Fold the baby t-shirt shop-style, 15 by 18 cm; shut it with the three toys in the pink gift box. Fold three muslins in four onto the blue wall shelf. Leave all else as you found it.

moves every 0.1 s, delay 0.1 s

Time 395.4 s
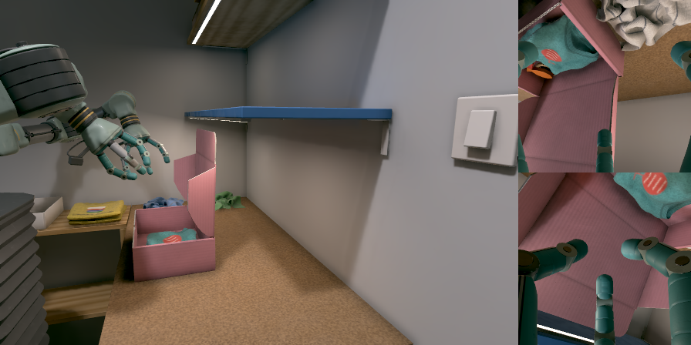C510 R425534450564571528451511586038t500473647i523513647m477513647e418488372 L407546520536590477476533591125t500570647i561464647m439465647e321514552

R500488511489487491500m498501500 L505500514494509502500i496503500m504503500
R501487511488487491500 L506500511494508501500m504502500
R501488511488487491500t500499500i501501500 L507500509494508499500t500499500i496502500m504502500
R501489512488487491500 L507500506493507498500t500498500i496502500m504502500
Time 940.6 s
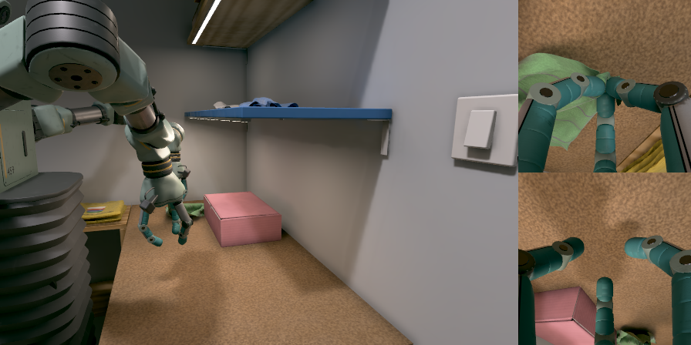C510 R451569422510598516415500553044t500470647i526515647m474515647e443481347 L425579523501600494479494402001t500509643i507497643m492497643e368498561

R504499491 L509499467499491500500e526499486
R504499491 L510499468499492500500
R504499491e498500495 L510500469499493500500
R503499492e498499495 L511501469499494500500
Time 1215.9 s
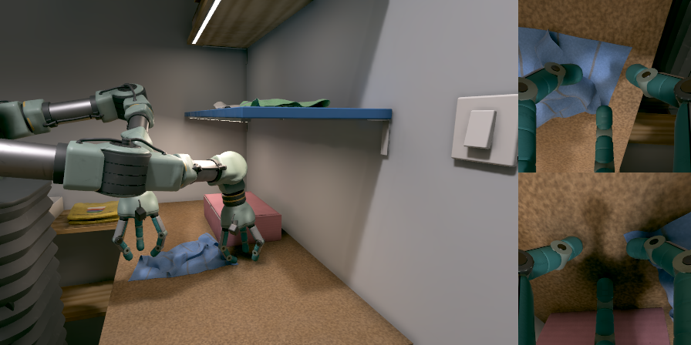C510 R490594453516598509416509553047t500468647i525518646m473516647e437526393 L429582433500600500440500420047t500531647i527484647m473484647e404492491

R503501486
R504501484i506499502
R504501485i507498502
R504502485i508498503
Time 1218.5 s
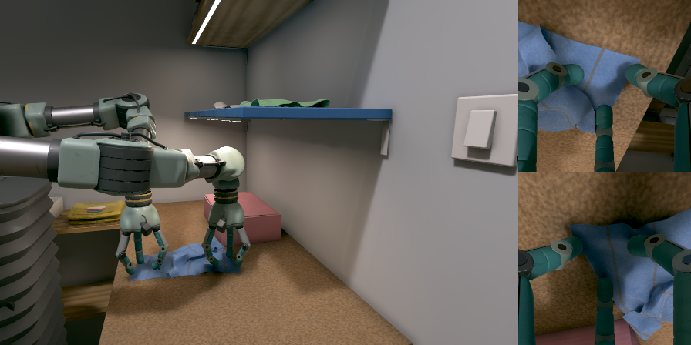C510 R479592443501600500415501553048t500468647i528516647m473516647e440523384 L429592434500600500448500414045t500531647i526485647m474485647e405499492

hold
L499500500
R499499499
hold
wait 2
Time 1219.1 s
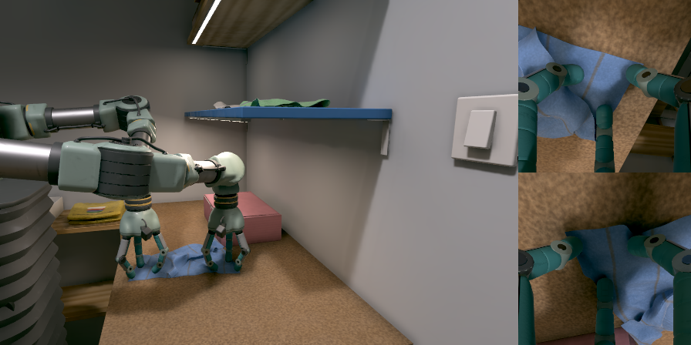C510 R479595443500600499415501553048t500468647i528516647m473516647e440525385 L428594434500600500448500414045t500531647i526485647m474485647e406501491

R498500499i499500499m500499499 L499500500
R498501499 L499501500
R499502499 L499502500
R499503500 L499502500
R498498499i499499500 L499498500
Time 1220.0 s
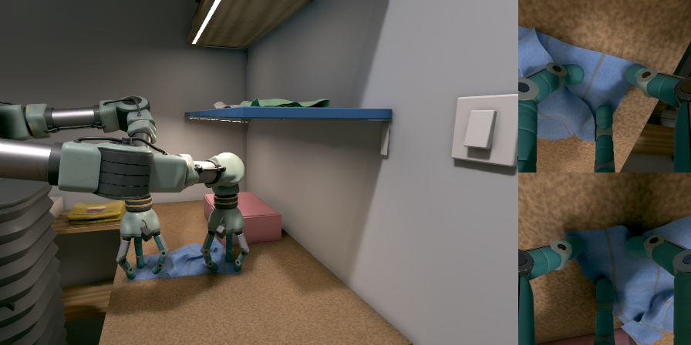C510 R479595443500600499415501553047t500468647i527515646m473516646e440525385 L429594434500600500448500414045t500531647i526485647m474485647e406501491

hold
Ri500501500
R498497500
R497496500
R496497500
R496498500
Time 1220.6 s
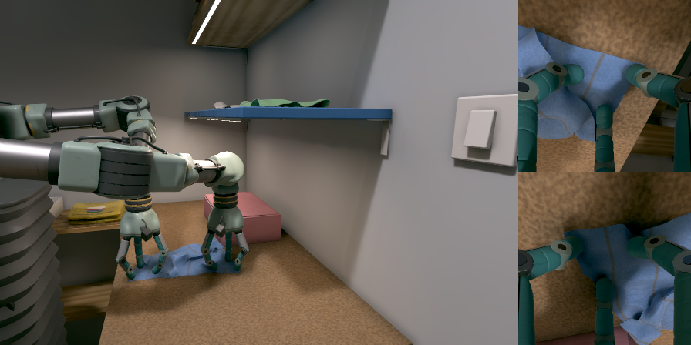C510 R479594443500600499415501553047t500468647i527516646m473516647e440525385 L429594434500600500448500414045t500531647i526485647m474485647e406501492

hold
hold
R498499500
R498500500 L499500500
R498502500 L499502500
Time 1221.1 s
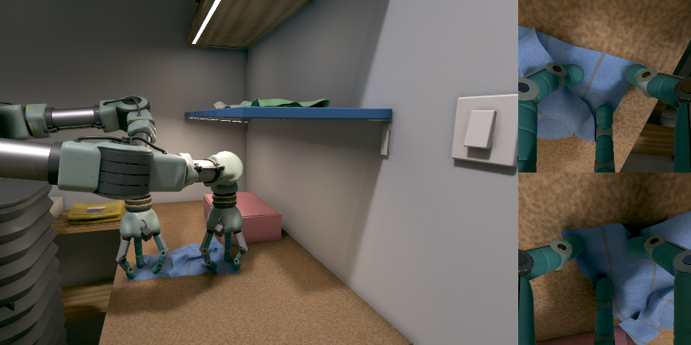C510 R478595444500600499415501553047t500468647i527516646m473516647e440525385 L429594434500600500448500414045t500531647i526485647m474485647e406501492

R498503499 L499504500
R498504499 L499504499
R499505498 L499505499
Ri501500501 Lt500499500
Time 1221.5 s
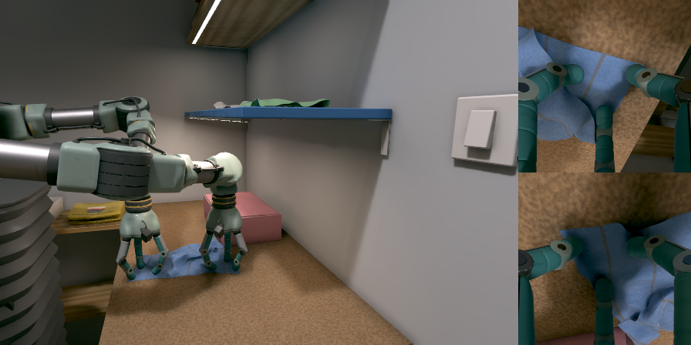C510 R478595444501600500415501553047t500468647i527516646m473515646e440525385 L429595434501600500448500414045t500531647i526485647m474485647e406502491

Rm500501500 L499504500
Rt500501500m501501500 Lt500498499i499501499
R498504499t500503499i498499500m503499499 L499503500t500496499i496503499m503502499
Rt500506498i494496498m507496498 L500503500t500493498i492505497m508505497
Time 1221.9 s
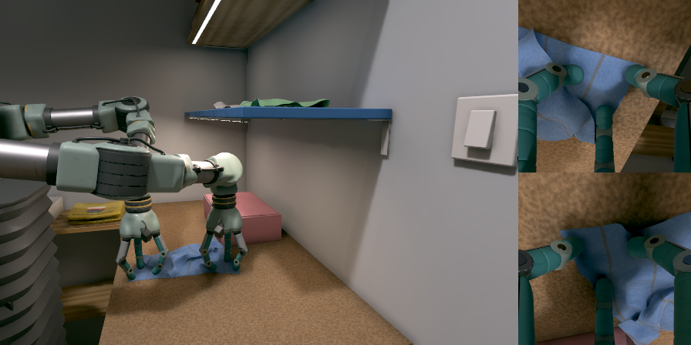C510 R478595444501600500415501553047t500469647i527516646m473515646e440525385 L429595434500600500448500414044t500530647i526485646m474485646e406502491

Rt500509497i490494496m511494496 Lt500492498i490506497m510506497
R498503498i490494497 L499503500
Rt500511497i487492495m513493495 Lt500493498i492504497m508504497
Ri491495497m509495497 L500502501t500496499i496502499m503502499
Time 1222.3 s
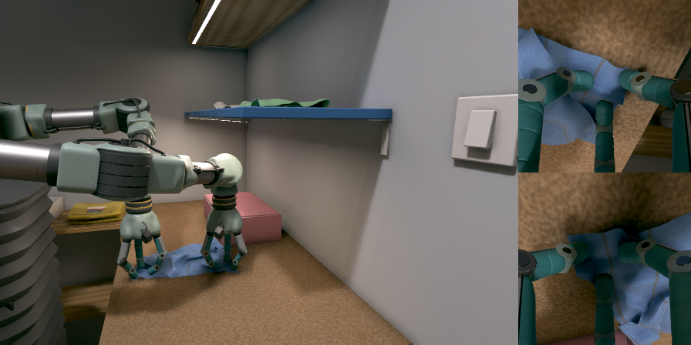C510 R478596443501600499415501553024t500477644i516510642m484509642e440526385 L429595434500600499448500414023t500522644i516491643m484491643e406502491

R497502500t500508498i492495497m508495497 L500502501t500496500m503502500
R497502499t500504500i497498500m503498500 L500502501t500498501i500500501m500500501
R497502499t500500502i502501503m499501503 L500503501t500500501i502499502m498499502
R497502499t500498503i505503504m496503504 Li503499502
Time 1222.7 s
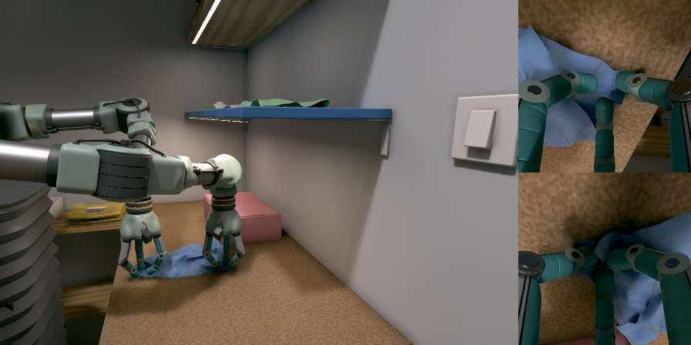C510 R478596443501600499415501553009t500485642i510506641m491505641e440526385 L429596434500600499448499414019t500520644i514492643m486492643e406502491

R497503500t500497503m495503503 Lt500501502i503499502m497498502
R498504499i504502502m496502502 Lt500502502i503498502m497498502
R498505499t500497502i503502502m497502502 Lm496498502
Rt500496502i504502502m497502502
Rm496502502 L501503501i503498501
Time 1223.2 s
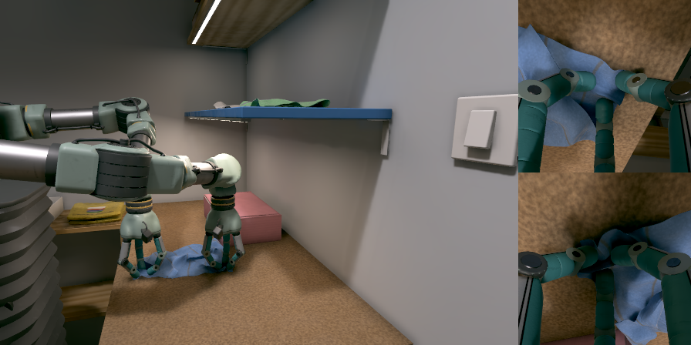C510 R478596443501600499415501553015t500484644i514508644m487508644e440526385 L429595434500600499448499414022t500520645i516491645m484491645e406502491

R497504499t500494503i506503503m494503503 Lt500503502i504498502m496498502
Rt500492503i508505503m492505503 Lt500504502i505497502m496497502
Rt500491503m492505503 Lm496497502
Rt500491503i508505503m491506503 Li505497502m495497502
Rt500490503i508506503m491506503 Lt500505502i505496502m495497502
R499504498t500490503i509506503m490506503 L500503501i506496502m494496502
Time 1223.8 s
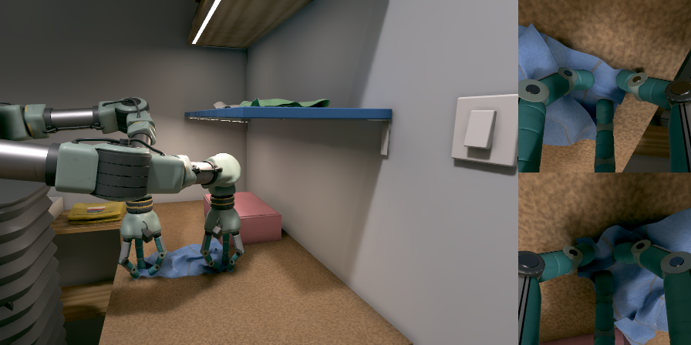C510 R477596444501600500415501553023t500480645i517509645m484509645e440526385 L429595434500600499448500414025t500521646i518490645m482490645e406502491

Rt500492503i507505503m493505503 Lt500504502i504497502m496497502
Rt500500501i500500501m500500501 Lt500502501i502498501m498498502
R498505498t500505499i493496498m507496498 L501503500t500499500i498501500m502501500
R498504498t500510497i488493495m512493495 Lt500495499i493504498m506503498
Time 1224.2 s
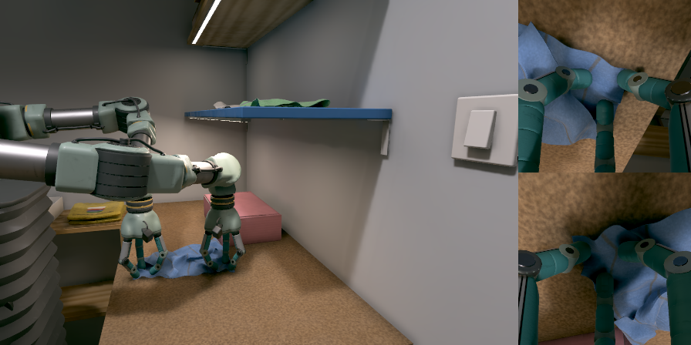C510 R477595443501600500415501553029t500477646i519511645m481511646e440525384 L429595434500600500448500414027t500522646i519489646m481490646e406502491

Lt500495498
R496503500t500509497i490494495m510494495 Lt500491497i489506495m511505495
R496503500t500504499i496497499m504497499 L500502501t500492497i491505495m509505496
Rt500503500 L500502502t500491496i489506494m511506494
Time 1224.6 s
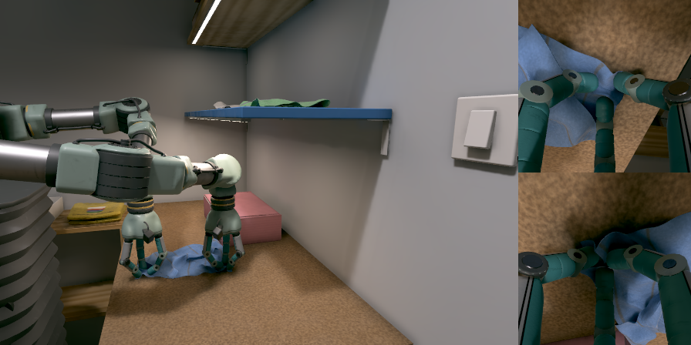C510 R477596443501600499415501553007t500486643i509505641m491505641e440526384 L430596434500600499448500414014t500517644i512493644m487493643e406502491

R496503499t500501501i498500501 Lt500494498i493504497m507504497
R496503499t500500501i500501501m501501501 L500502501t500497499i496502499m504502499
Rt500499502i501502502m499502502 Lt500498500i498500500m502501500
Rt500498502i503502502m498502502 L500503501t500500501i500499501m500500501
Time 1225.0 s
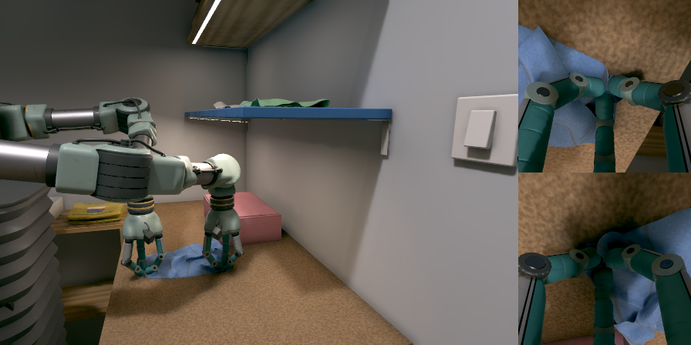C510 R477596443501600499415501553005t500487643i509504642m491504642e440526384 L430596434500600500448500414004t500512643i508496642m492495642e406503491

Rt500497502i503503502m497502502 Lt500501502i502498502m498499502
Rt500497502i503502502m497502502 Lt500499501i499500500m500501500
R496505499t500495503i504503503m496503503 L501503501m501501500
Rt500497502i502501502m498501502 Lt500495499i494504497m506504497
R496505499t500501500i497499499m503499499
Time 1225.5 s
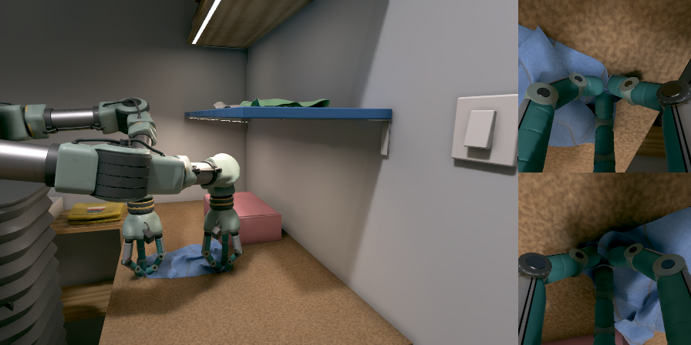C510 R477596443501600500415501553009t500486644i511506644m490506644e440526384 L430596434500600499448500414005t500512643i508495643m491495643e406503491

R496505498t500507498i490495495m510495495 L502503502t500490495i488507492m512507492
Rt500511495i485492491m515492491 Lt500489495i487507491m513508491
R496504499t500516492i480489486m520489486 L502503502t500485492i481511486m519511486
R496504499i480488485m520490485 Lt500484491i480512485m520512485
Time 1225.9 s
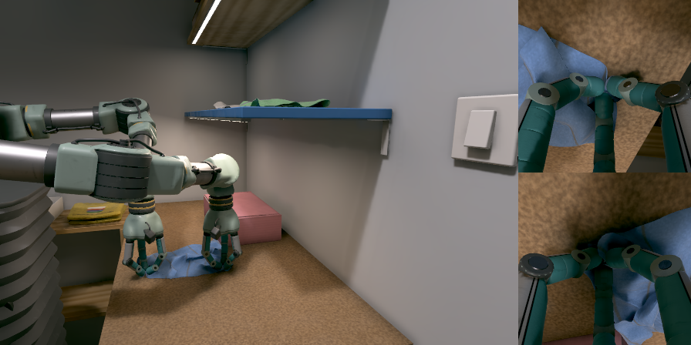C510 R476596443501600499415501553004t500489643i509505643m492503643e440526383 L430596434500600499448500414003t500511643i508496643m492495643e406503491

R496504499t500516491i480487484m521490484 L502503502
R496504499 Lt500484491
R496504499
R495504499 L501503501
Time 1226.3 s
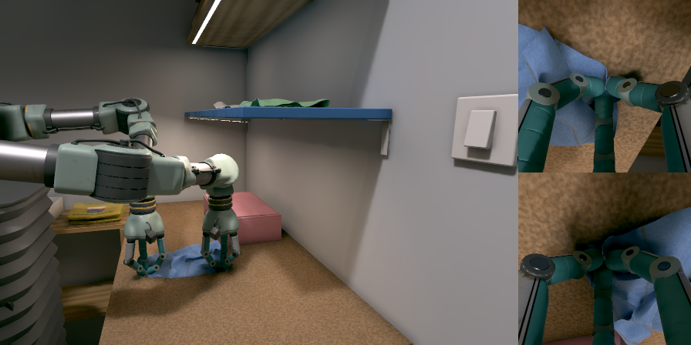C510 R476596443501600500415501553001t500490643i507505643m493502643e440526383 L431596434500600499448500414003t500511643i508496643m492495643e406503491

L502504501
L502503501
R496504498
hold
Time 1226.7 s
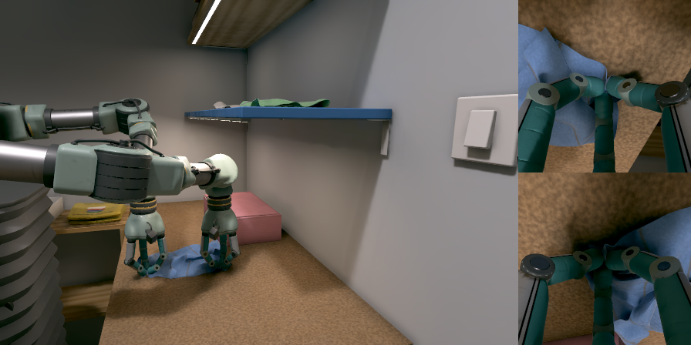C510 R475596443501600500415501553001t500490643i507505643m493502643e441526382 L431596435500600499448500414003t500510643i508496643m492495643e406503491

R497505499
hold
hold
R497504499
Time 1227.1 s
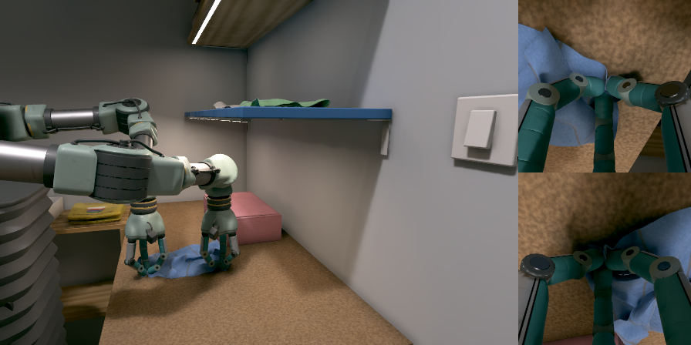C510 R475596443501600500415501553001t500490643i507505643m493502643e441526382 L431596435500600500448500414003t500510643i508496643m492495643e406503491

R497502499 L501501501
R497499499 L501498501
R497494499 L500492501
R497487498 L499486500
R496481496501500499500 L497481496t500484491i480512485
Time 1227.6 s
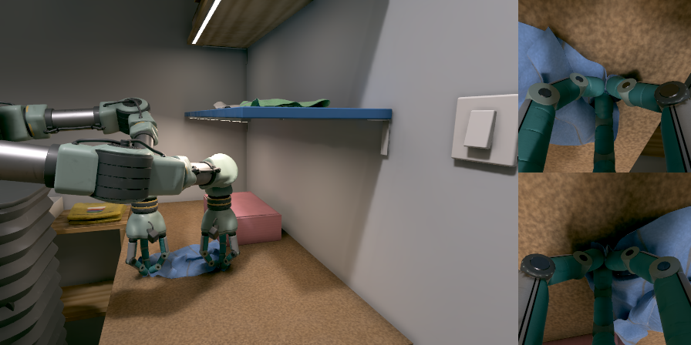C510 R475596443501600499415501553001t500490643i507505643m493502643e441525382 L432595435500600500448500414003t500510643i507496643m492495643e406502491

R495478494503499498500 L495479493499501499500
R493478491504498497500 L493478489498503499500i479512484m521512484
R493478489505498497500i480487484 L493479487497503498500t500483490
R492479488505498496500 L492480485497504498500
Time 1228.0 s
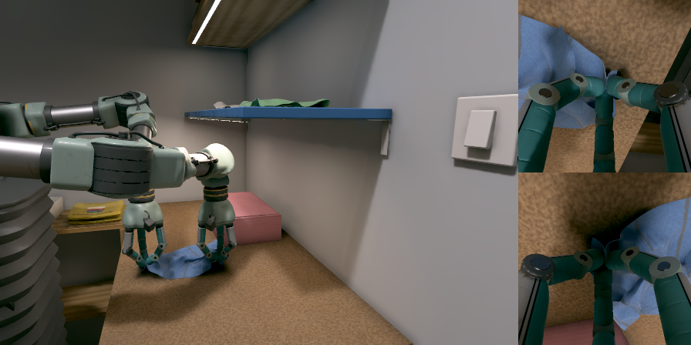C510 R473587441504600503415501552001t500490643i507505643m493502643e444521373 L430587432501600498446499416003t500510643i507495643m492495643e405496491

R492480488505498496500 L492480485497504498500
R493479489504498496500 L493480486497504499500m521513484
R494479490504498497500 L494480487497503499500
R494479490504498497500 L494480488498503499500
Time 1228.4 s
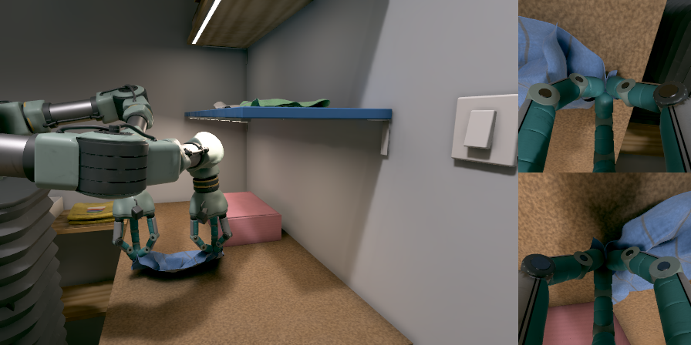C510 R471581437508599509413503550001t500490643i506505643m493502643e445519365 L428580427503600495443497418003t500510643i507495643m492495643e405493491

R494480490503498497500 L494479488498503499500
R495479490503499497500 L495479488498503499500
R495479490503499497500 L495479488498503499500
R495479490503498497500 L495479489498503498500
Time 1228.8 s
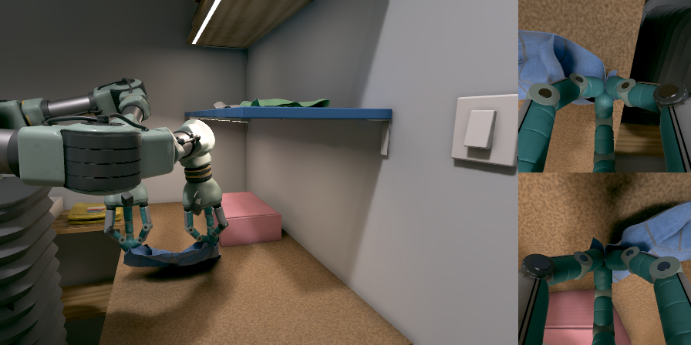C510 R470573433512598514412504548001t500490643i506505643m493502643e446515357 L426573422504600491440496420003t500510643i507495643m492495643e404488490

R495479490503498497500 L495479489498503498500
R495479490503498496500 L495480488498503499500
R495479490503498496500 L495479488498503499500
R496479490503498497500 L496479488498503499500
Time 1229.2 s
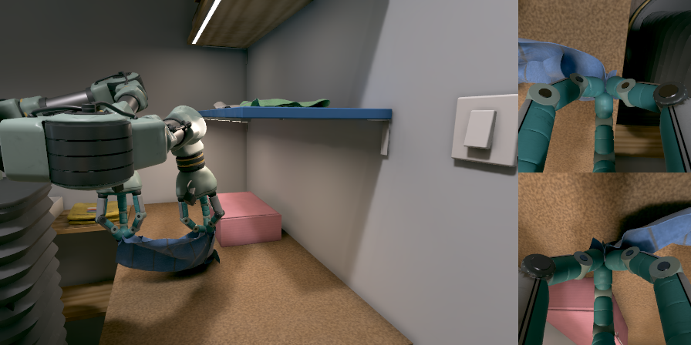C510 R468566429516597518412506546001t500490643i506505643m493502643e445512350 L425565418506599489436495423003t500510643i507495643m492495643e403484488

R497479490503499497500 L496479489498503499500
R497479491503499497500 L496479489498503499500
R496479491503498497500 L496479490498503499500
R496478491503498497500 L496479489498503499500
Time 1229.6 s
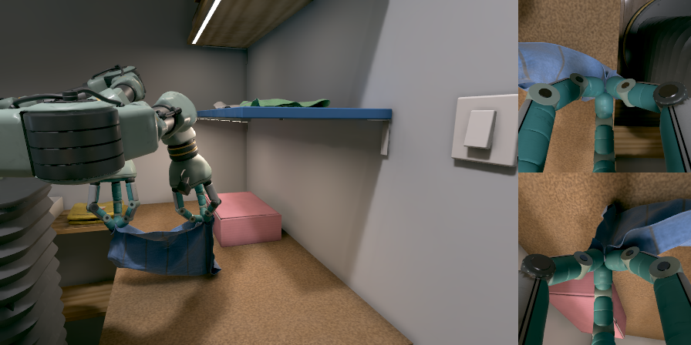C510 R468558426520595522411508545001t500490643i506505643m493502643e445509343 L424558413507599486433494426003t500510643i507495643m492495643e402480486

R497478490502498496500 L497478490498503499500
R497478490502498496500 L496478489498503499500
R497478491503498497500 L496478490498503499500
R497478491503498497500 L497478490498503498500
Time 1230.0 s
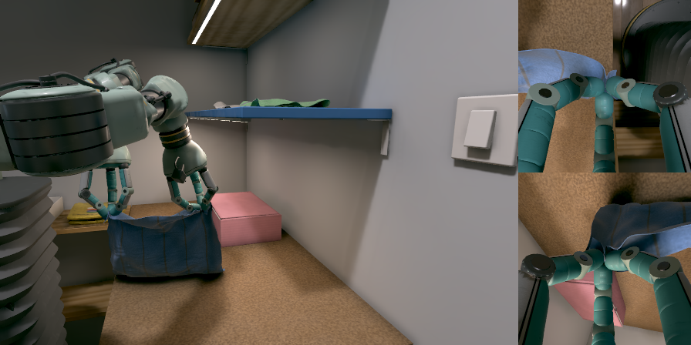C510 R467550422524593526410511543001t500490643i506505643m493502643e444505338 L423550409507598483430493429003t500510643i507495643m492495643e401476485

R498478491503498497500 L497478490498503498500
R498478491503499497500 L497478490498503499500
R498478491503499497500 L497478491498503499500
R498480492502498498500 L498480492498503499500
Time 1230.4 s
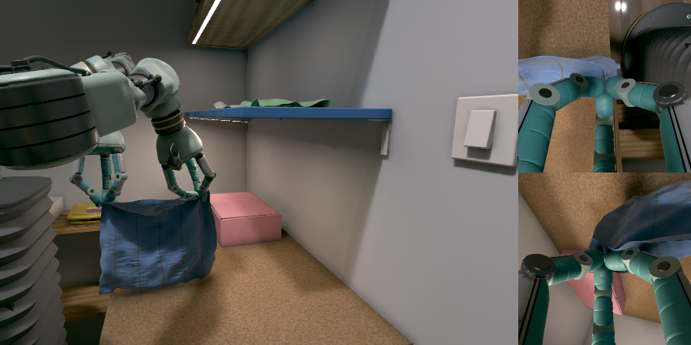C510 R467542418527591531410512541001t500490643i506505643m493502643e442502332 L422542405508598481427493432003t500510644i507495643m492495643e400472483

R498483493502498498500 L498483493498503499500
R498486495 L498487495
R499490497 L498491497499501499500
R499495499500500499500 L498495499
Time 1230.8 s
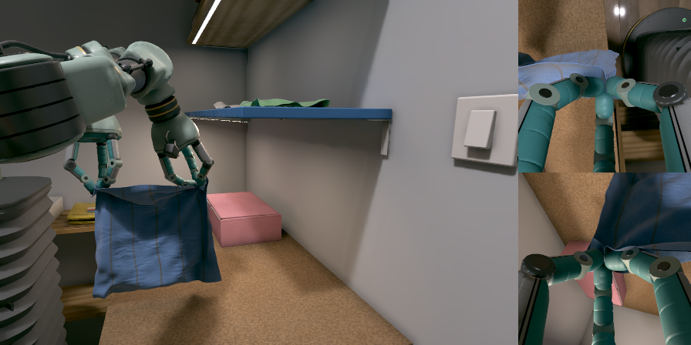C510 R466535415529590534409514540001t500490643i506505643m493502643e440499328 L422535401508597478425492435003t500510644i507495643m492495643e399469482

hold
hold
Rm521489484
hold
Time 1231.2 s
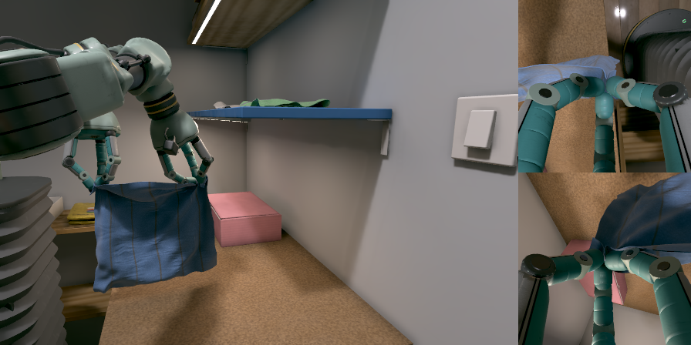C510 R467535415529589534409514540001t500490643i506505643m493502643e440499328 L422534401509597478425492435003t500510644i507495643m492495643e399469482

hold
hold
R499498502
hold
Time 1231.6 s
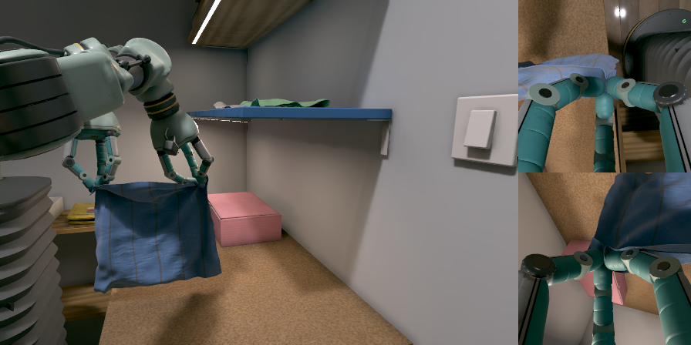C510 R467535415529589534409514540001t500490643i506505643m493502643e440499328 L422534401509597478425492435003t500510644i507495643m492495643e399469482

hold
R498499500
hold
hold
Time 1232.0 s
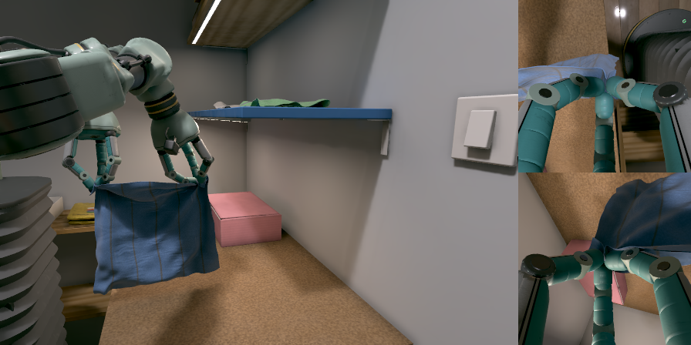C510 R467535415529589534409514540001t500490643i506505643m493502643e440499328 L422535401509597478425492435003t500510644i507495643m492495643e399469482

hold
hold
hold
hold
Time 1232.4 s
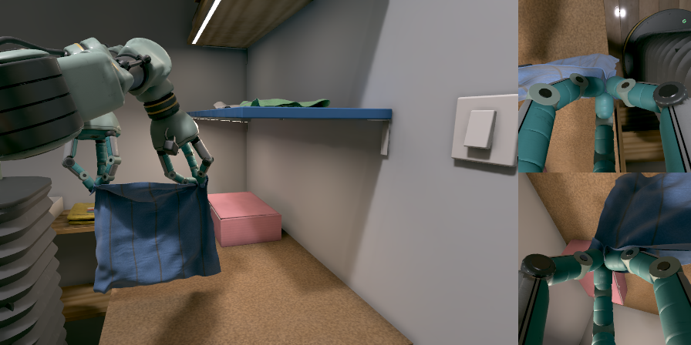C510 R467535415529589534409514540001t500490643i506505643m493502643e440499328 L422535401509597478425492435003t500510644i507495643m492495643e399469482

hold
hold
hold
hold
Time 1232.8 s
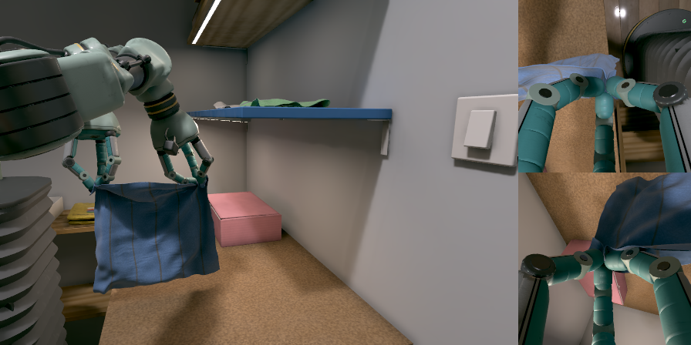C510 R467535415529589534409514540001t500490643i506505643m493502643e440499328 L422535401509597478425492435003t500510644i507495643m492495643e399469482

hold
hold
hold
hold
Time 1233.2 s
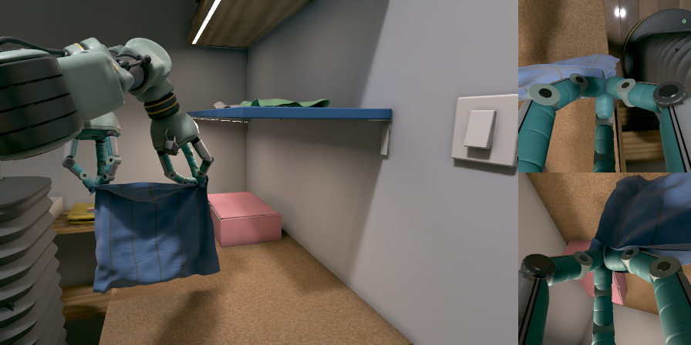C510 R467535415529589534409514540001t500490643i506505643m493502643e440499328 L422535401509597478425492435003t500510644i507495643m492495643e399469482

hold
hold
hold
hold
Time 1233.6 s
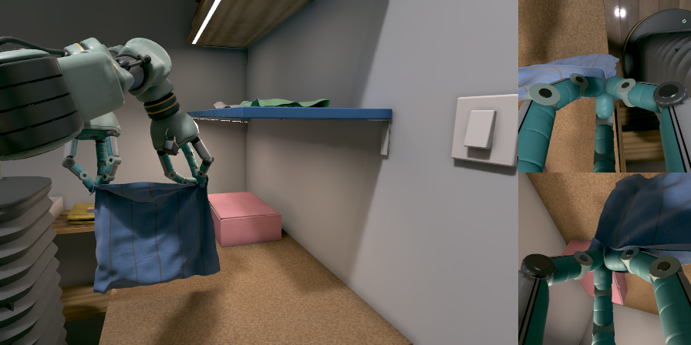C510 R467535415529589534409514540001t500490643i506505643m493502643e440499328 L422535401509597478425492435003t500510644i507495643m492495643e399469482

hold
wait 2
R498500502 L497500502
R497503503 L495501502
R494507505 L493504504
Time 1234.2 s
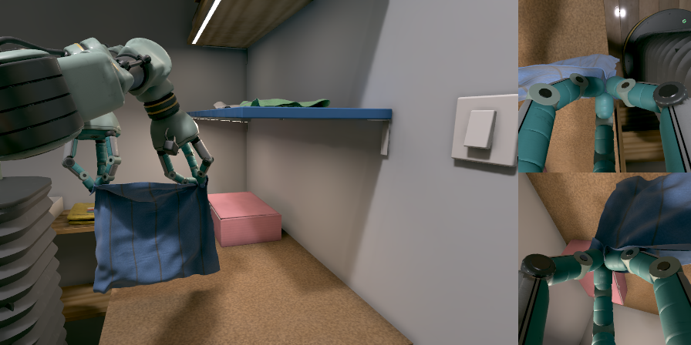C510 R467535415529589534409514540001t500490643i506505643m493502643e440499328 L422535401509597478425492435003t500510644i507495643m492495643e399469482

R492511506 L490507506
R491513509 L489510510
R490514512 L489511513
R491514515 L490512515
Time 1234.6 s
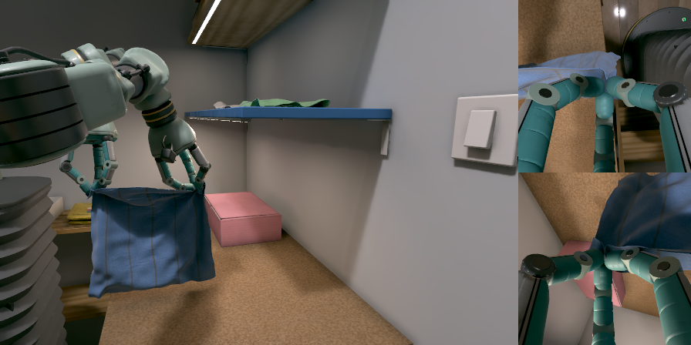C510 R464539417529589534409514540001t500490643i506505643m493502643e441502329 L419537403509597478425492435003t500510644i507495643m492495643e399470484

R491513517 L491513517
R492513517 L491513518
R492513517 L492513519
R492512517 L492512519
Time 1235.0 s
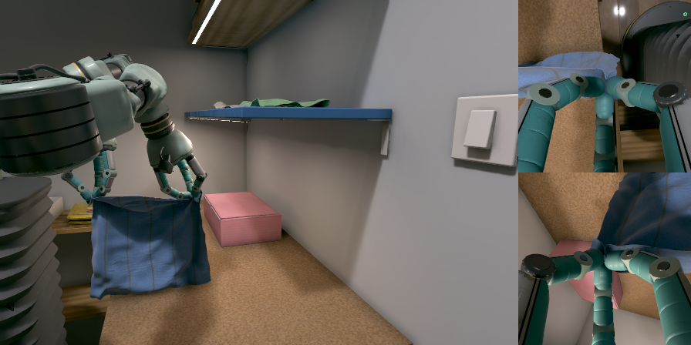C510 R462545423529589534409514540001t500490643i506505643m493502643e443505334 L416543409509597478425492435003t500510644i507495643m492495643e398473490

R492511518 L492512518
R493511518 L493512518
R494511518 L493513518
R494512517 L493513518
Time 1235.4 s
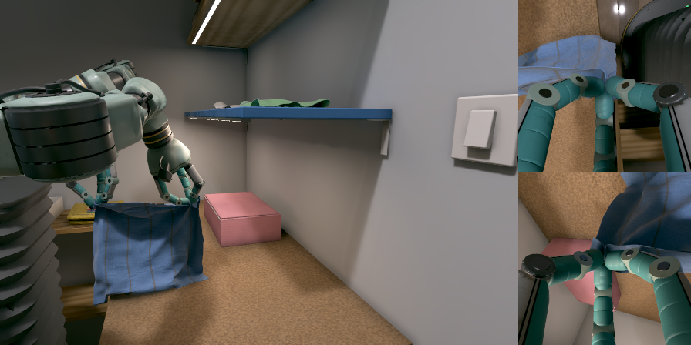C510 R459550430529589534409514540001t500490643i506505643m493502643e444508341 L414548416509597478425492435003t500510644i507495643m492495643e396476497

R493512517 L493513518
R493513516 L493514518
R494513516 L493514517
R494513516 L493514517
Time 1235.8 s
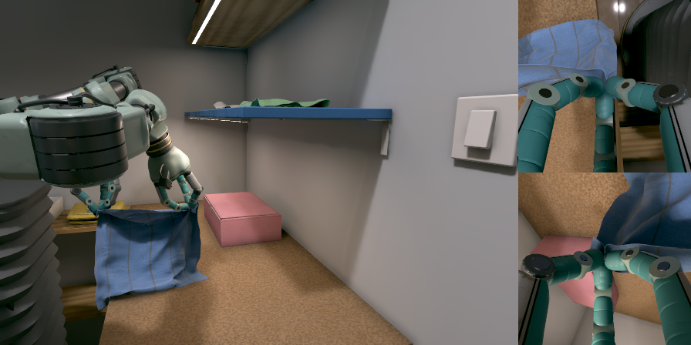C510 R457555436529589534409514540001t500490643i506505643m493502643e445511347 L412553423509597478425492435003t500510644i507495643m492495643e394479503

R493513516 L493514517
R493513515 L493514516
R494514515 L493515515
R494515515 L494515515
